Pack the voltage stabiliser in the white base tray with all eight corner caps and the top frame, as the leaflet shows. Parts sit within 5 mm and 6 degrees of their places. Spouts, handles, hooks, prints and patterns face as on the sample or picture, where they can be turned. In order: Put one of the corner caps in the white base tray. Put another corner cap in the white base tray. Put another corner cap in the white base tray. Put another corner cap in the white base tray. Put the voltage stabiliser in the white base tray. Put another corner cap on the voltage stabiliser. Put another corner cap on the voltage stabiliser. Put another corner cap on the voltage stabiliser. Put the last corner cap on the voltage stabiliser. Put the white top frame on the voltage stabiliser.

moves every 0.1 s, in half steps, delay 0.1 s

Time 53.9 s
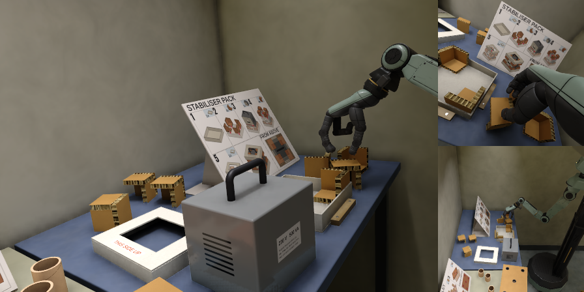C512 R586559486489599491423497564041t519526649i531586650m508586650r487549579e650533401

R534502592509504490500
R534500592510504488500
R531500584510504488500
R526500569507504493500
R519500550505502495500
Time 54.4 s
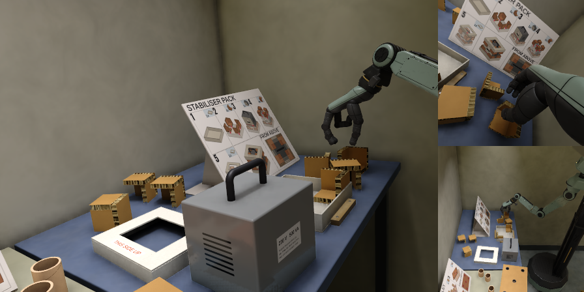C512 R595559509497600497425500566041t519526649i531586650m508586650r487549579e649526414

R511504529505502495500
R505508515
R501510504
R498508500
hold
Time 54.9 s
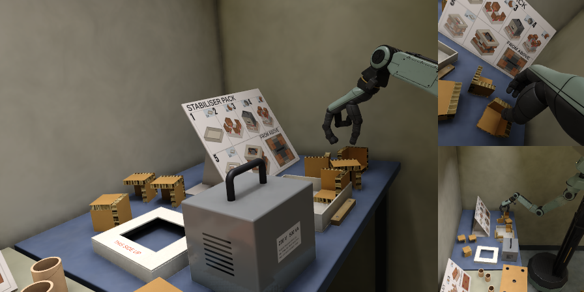C512 R597561515500600500426500567041t519526649i531586650m508586650r487549579e649523419

hold
hold
R500510500t500506500i500497500m500496500
R500524500500498500500t500507500i500493500m500493500
R500534500t500507500i500491500m500490500
R500538500502500500500t500506500i499495500m500495500
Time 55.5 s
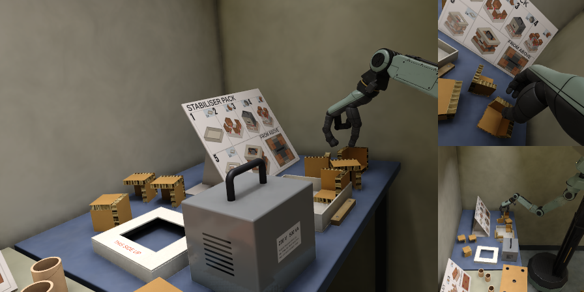C512 R597565515500600500425500566030t519532649i531581650m508581650r487549579e649523418

R500534498t500505500i499495500m500495500
R500524498t500503499i500499500m500499500
R500512500t500504498i500497499m500497499r500500497
R500506500t500501500i500498500m500499500r500500501
Rr500500501
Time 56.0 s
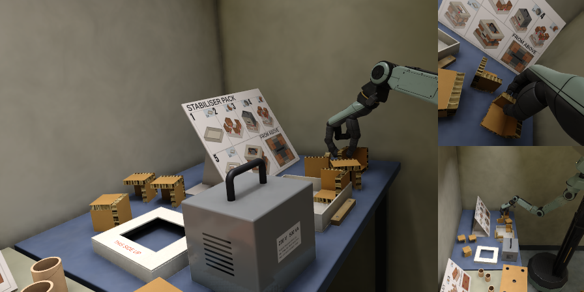C512 R597571515500600501425500566017t520539648i531575649m508575649r487549578e649524417

R500502500t500499501
R500500500
hold
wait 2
Rt500504500i500497500m500496500
Rt500506500i500495500m500495500
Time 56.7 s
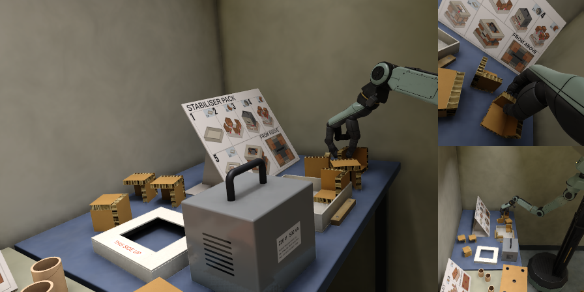C512 R597572515500600501425499566017t519538649i530574650m508575650r487549580e649524417

Ri500495500m500495500
Rt500501500i500499500m500499500
Rt500505498i500498499m499498499r500500499
Rr500500496
R500492500t501507498i500497499m500496498
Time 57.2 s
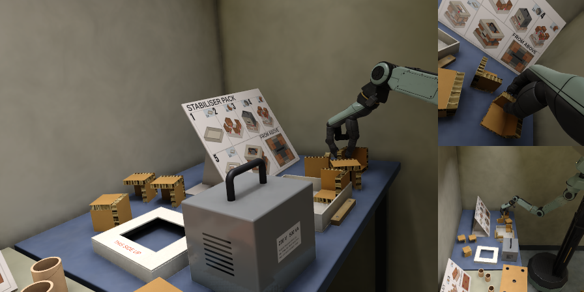C512 R597572515500600501425499566011t519541649i531571650m508571650r487549579e649524417

R500476500r500500496
R500452500r500501497
R500426500r500501497
R493410495
R479408485
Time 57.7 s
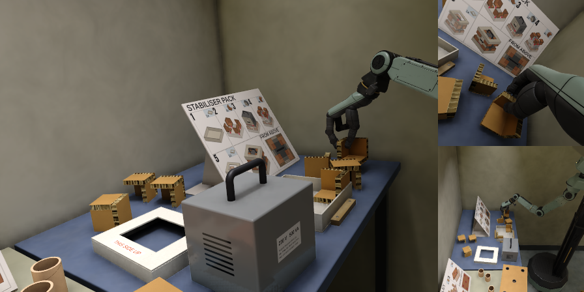C512 R597561515500600501425499566010t520541649i531571650m509571650r487549573e649523418

R456432469498498500500
R431468453498496498500
R415496442498496498500
R410506436500496500500
R412510438500496500500
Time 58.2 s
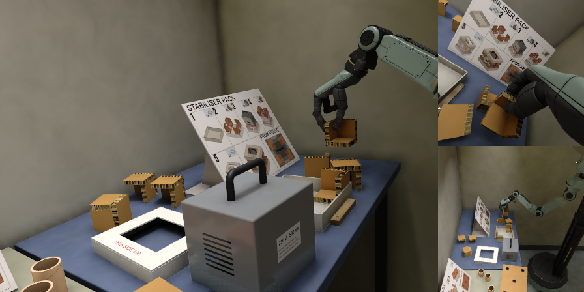C512 R582547505500600500424500565010t520541649i531571650m509571650r487550573e642522417

R414510438500496500500
R414508438498496502500
R415508440498496502500
R415508440500496500500
R415508440500496500500
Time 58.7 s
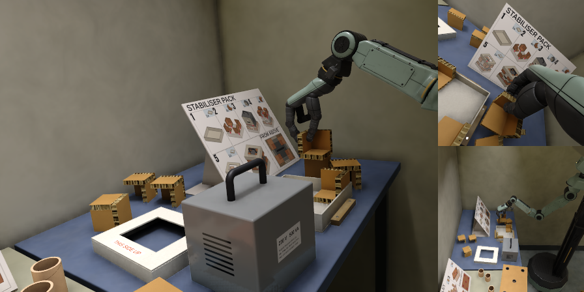C512 R556550486500600500421500562010t520541649i531571650m509571650r487550573e630524407

R428512447500496502500
R447522460
R470528477
R486524492
R496518499
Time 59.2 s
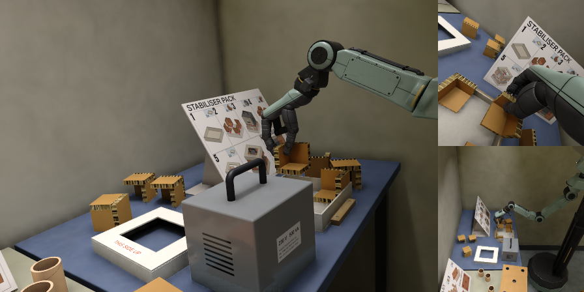C512 R541555475500600500420500560010t520541649i531571650m509571650r487550573e626524403

R500512500
R502506500
hold
hold
R502506500504498499500
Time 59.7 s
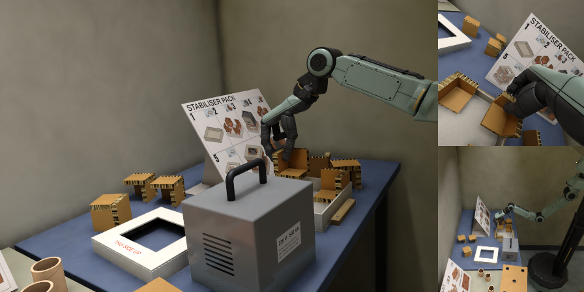C512 R540557475499600500420499560010t520541649i531571650m509571650r487550573e626525402

R502518500508498501500
R502534502508498501500
R501544504506498501500
R501544504
R499536506
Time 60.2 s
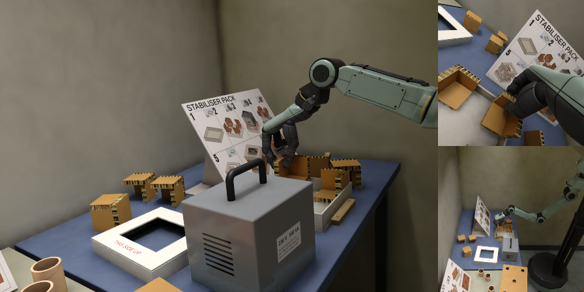C512 R541566475499600506419496558010t520541649i531571650m509571650r487550573e629527399

R499522508
R499512508
R499508506
R500506502
hold
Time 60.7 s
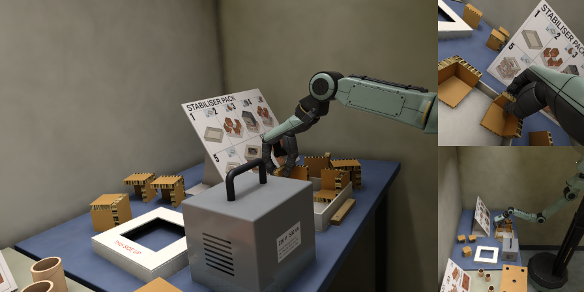C512 R540571477499600506419496559010t520542649i531571650m509571650r487550573e629527400

hold
Rt500504499i499497499m500498499
R500500500t500501500i500499500m500499500
Rt500499500i500501500m500501500
hold
R500500500t500499500i500501500m500501500
Rt500499500i500501500m500501500
Rt500497500i500503500m500503500
Rt500494500i500506500m500506500r500499502
Rt500491500i500509500m500509500r500499504
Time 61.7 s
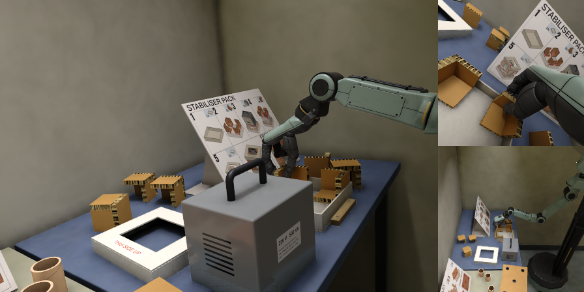C512 R541571477499600506419496559017t519538649i531574650m509574650r487550573e629527400

Rt500489500i500511500m500510500r500499505
Rm499508500r500500504
Rr500500503
hold
hold
